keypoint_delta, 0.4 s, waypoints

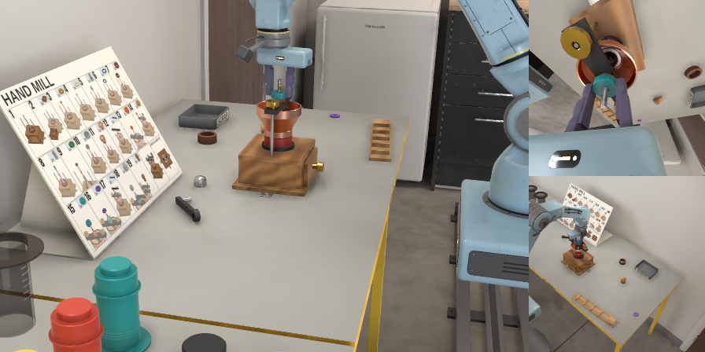R 23 360 1477, 0 100 0, -91 0 42, 31. Base. Camera 1312, 1 35 94, 100 -2 0

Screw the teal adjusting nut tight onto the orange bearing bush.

R504500505482500489515500512 B500500500
